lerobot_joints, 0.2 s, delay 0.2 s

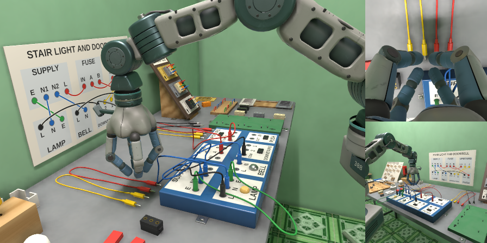R joints -21 45 49 66 0 66 150, 667 -139 82, -1 1 -100, -99 -11 1, 20, tips 0 -20 157, 19 0 156, 0 19 156, -19 0 156. Torso joints 573. Base. Camera 651 449 396, -16 -93 -33, -98 18 -5
{"j1.pos": -21.3, "j2.pos": 45.2, "j3.pos": 48.8, "j4.pos": 65.7, "j5.pos": -0.3, "j6.pos": 65.9, "j7.pos": 150.0, "grip.pos": 13, "thumb_x.pos": 0.0, "thumb_y.pos": -20.3, "thumb_z.pos": 156.6, "index_x.pos": 19.1, "index_y.pos": 0.0, "index_z.pos": 156.4, "middle_x.pos": 0.0, "middle_y.pos": 19.0, "middle_z.pos": 156.1, "ring_x.pos": -19.2, "ring_y.pos": 0.0, "ring_z.pos": 156.4, "t1.pos": 572.5, "forward.pos": 0.0, "left.pos": 0.0, "turn_left.pos": 0.0}

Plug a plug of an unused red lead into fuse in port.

{"j1.pos": -23.8, "j2.pos": 50.4, "j3.pos": 46.7, "j4.pos": 72.7, "j5.pos": -0.2, "j6.pos": 60.9, "j7.pos": 147.1, "grip.pos": 10, "thumb_x.pos": 0.0, "thumb_y.pos": -20.1, "thumb_z.pos": 157.2, "index_x.pos": 19.5, "index_y.pos": 0.0, "index_z.pos": 157.4, "middle_x.pos": 0.0, "middle_y.pos": 20.0, "middle_z.pos": 157.2, "ring_x.pos": -19.4, "ring_y.pos": 0.0, "ring_z.pos": 157.4, "t1.pos": 572.5, "forward.pos": 0.0, "left.pos": 0.0, "turn_left.pos": 0.0}
